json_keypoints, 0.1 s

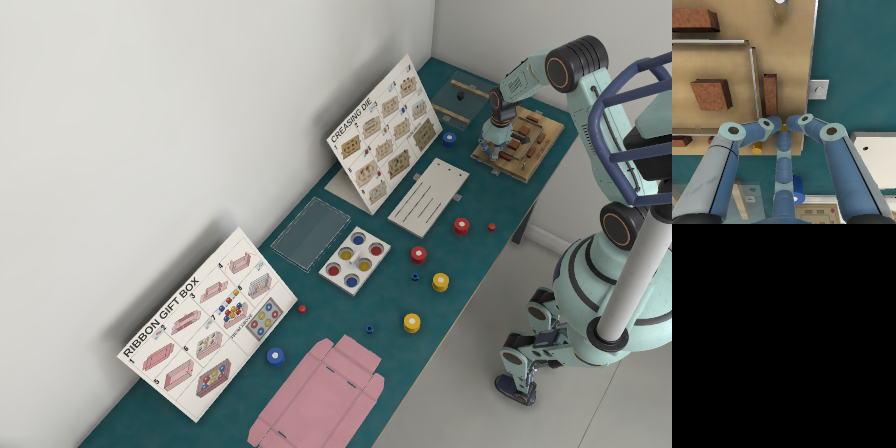R 424 -250 30, 0 0 -100, 50 87 0, 7, tips 0 -12 146, 10 5 146, -9 5 146. Base. Camera 52 911 1443, 38 -39 -84, -80 -59 -8
{"arm": {"points": [423.4, -249.6, 150.3, 417.0, -261.8, 30.3, 430.5, -238.6, 30.3], "thumb": [0.0, -11.9, 146.1], "index": [10.1, 5.5, 146.0], "middle": [-9.3, 5.4, 145.9]}, "base": [0.0, 0.0, 0.000]}

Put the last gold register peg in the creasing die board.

{"arm": {"points": [423.4, -249.6, 150.2, 418.8, -258.8, 30.2, 428.8, -241.5, 30.2], "thumb": [0.0, -6.9, 143.6], "index": [4.6, 2.0, 143.0], "middle": [-4.3, 1.9, 142.9]}}
